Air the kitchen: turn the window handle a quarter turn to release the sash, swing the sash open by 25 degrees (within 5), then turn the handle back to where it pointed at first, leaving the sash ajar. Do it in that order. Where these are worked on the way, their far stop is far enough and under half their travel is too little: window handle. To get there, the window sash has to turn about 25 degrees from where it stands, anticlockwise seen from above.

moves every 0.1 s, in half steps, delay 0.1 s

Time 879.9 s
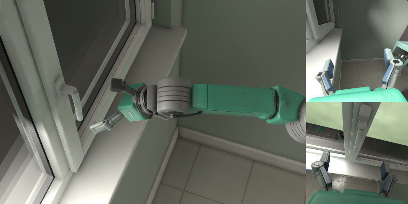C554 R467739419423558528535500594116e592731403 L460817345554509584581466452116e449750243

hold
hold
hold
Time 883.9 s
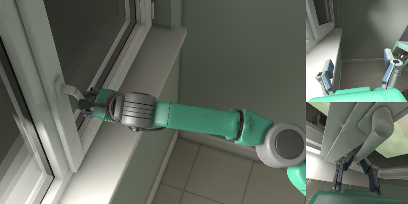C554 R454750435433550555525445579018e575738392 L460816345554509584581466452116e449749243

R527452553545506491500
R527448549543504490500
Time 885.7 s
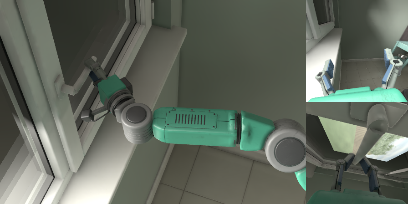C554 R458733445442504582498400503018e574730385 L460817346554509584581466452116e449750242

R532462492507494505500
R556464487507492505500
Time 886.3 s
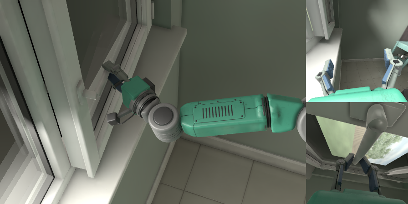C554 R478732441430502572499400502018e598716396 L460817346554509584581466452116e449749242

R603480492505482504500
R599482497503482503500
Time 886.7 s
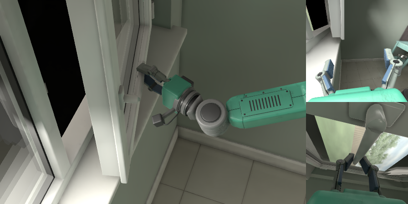C554 R496732440422502562499400502018e623714405 L460817345554509584581466452116e449750242

R595482508503482503500
R585482510503484503500
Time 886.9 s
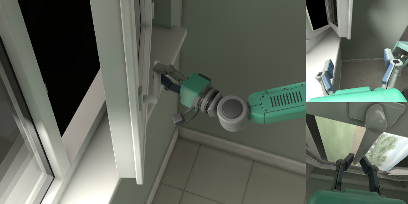C554 R508732441416502555499400502018e636716408 L460817345554509584581466452116e449750242

R574482510503488503500
R553482510503492503500
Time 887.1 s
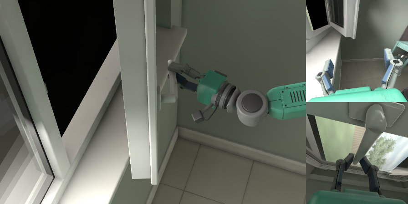C554 R515732442414501551499400502018e645719410 L461817345554509584581466452116e449750242

R533482505503494503500
R514482504
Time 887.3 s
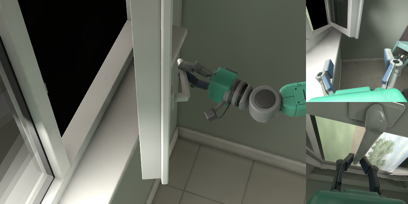C554 R518732442413501549499400502018e650721410 L461816346554510584581466452116e449750243

hold
hold
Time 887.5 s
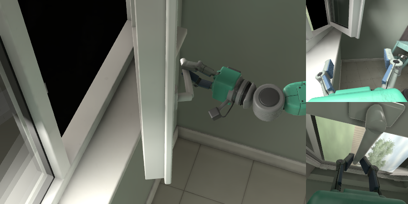C554 R518732442413501549499400501018e650721410 L461817346554509584581466452116e449750243

hold
R503500499488502502500
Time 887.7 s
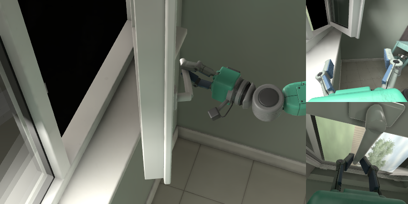C554 R518732442413502549499400502018e650721410 L460817345554509584581466452116e449750243

R504516495474502500500
R505536489464500498500
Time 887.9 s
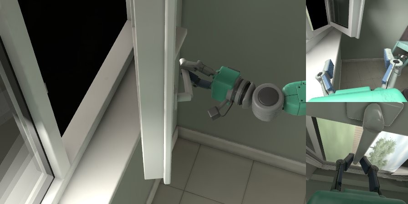C554 R518732442413506550500401512018e650720409 L460816345554509584581466452116e449750243

R503554482460498496500
R501572472456498492500
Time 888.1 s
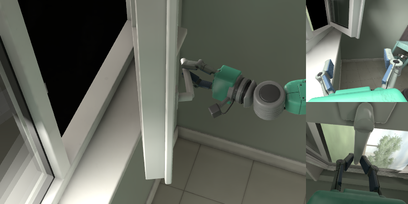C554 R519733442414509549502402521018e650719409 L461816345554509584581466452116e449750243

R499580462453496488500
R498572454453494488500e487494494
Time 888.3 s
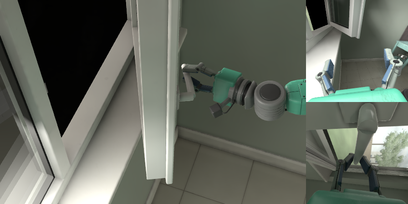C554 R519740441414520547500408539018e650717408 L461817346554510584581466452116e449750243

R499562447455494489500e487492494
R500552444456494490500e486478483
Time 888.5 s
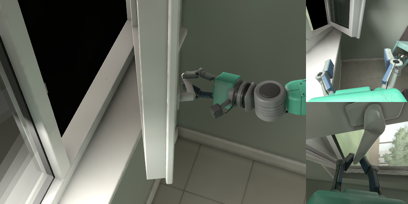C554 R520744438414528543499415553018e650717407 L461817346554510584581466452116e449750243

R499544441456494490500e482468475
R501538437456494490500e480464470
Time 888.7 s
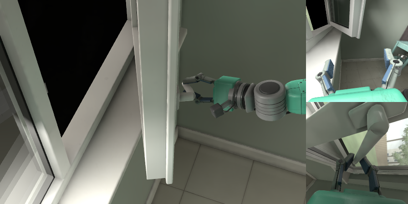C554 R520746436414535538498424565018e650714405 L461817346554510584581466452116e449750243

R502532435456494492500e484478482
R501526433457494493500e492502503
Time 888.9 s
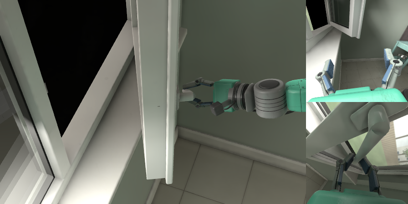C554 R520748434415542532497435576018e649711402 L461817346554510584581466452116e449750243

R501522431457492493500
R502518429457492493500
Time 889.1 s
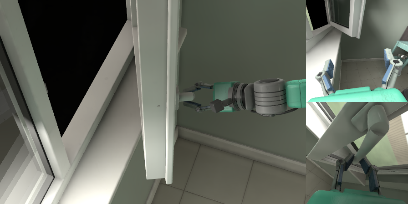C554 R520750432416546527496443582018e649712403 L461817347554510584581466452116e449750242

R503512427459492495500
R504508425459494495500
